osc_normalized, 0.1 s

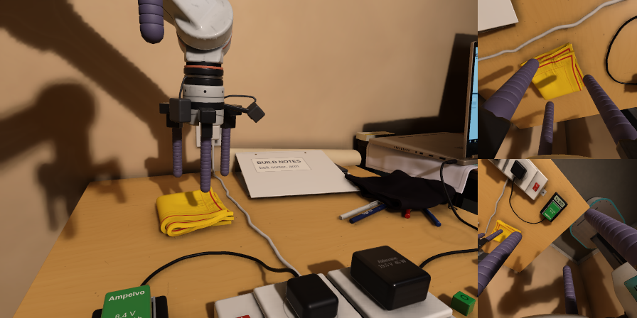R 504 99 281, 0 0 -100, 0 -100 0, 116. L 639 364 82, -3 1 -100, -10 -99 -1, 84. Camera 556 -94 242, 30 92 -27, 95 -31 2

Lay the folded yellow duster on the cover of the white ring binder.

[0.000, 0.000, 0.000, 0.000, 0.000, 0.000, -1.00, -0.012, 0.000, -0.002, 0.002, 0.003, -0.025, -0.46]
